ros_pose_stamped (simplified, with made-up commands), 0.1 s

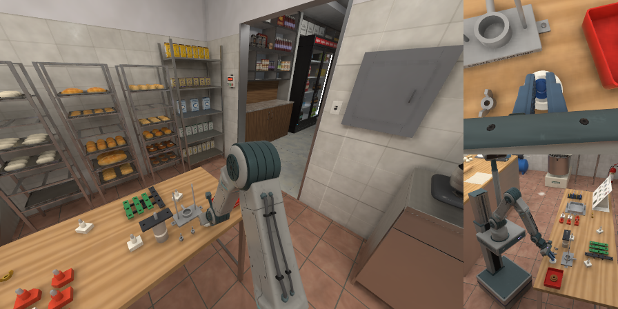R 580 99 47, 64 19 -74, 29 -96 0, 13. Base. Camera 11 125 697, 85 -24 -47, -27 -96 0
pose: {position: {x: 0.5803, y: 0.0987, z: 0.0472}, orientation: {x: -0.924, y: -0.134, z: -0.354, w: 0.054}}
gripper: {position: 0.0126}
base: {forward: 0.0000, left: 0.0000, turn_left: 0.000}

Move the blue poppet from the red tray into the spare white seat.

pose: {position: {x: 0.5800, y: 0.0979, z: 0.0471}, orientation: {x: -0.924, y: -0.134, z: -0.354, w: 0.054}}
gripper: {position: 0.0526}
